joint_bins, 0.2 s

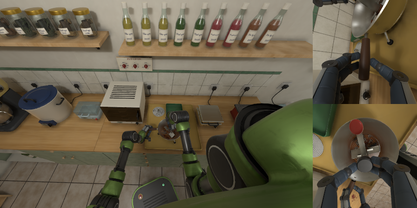R joints 14 -11 120 13 -71 160, 445 -284 1043, 0 0 -100, -99 -11 0, 24, tips 0 -22 144, 12 20 146, -12 17 145. L joints -31 4 84 22 -71 -21, 502 -140 983, 48 -76 -44, -46 21 -86, 17, tips 0 18 145, 12 -17 146, -12 -15 146. Torso joints 824. Base. Camera 103 -30 1824, 58 -24 -78, -38 -92 0

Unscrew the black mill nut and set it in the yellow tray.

142 138 119 176 89 45 16 128 128 128 128 127 128 128 128 129 128 128 128 128 128 128 3 128 128 128 128 128 128 128 128 128 128 128 128 128
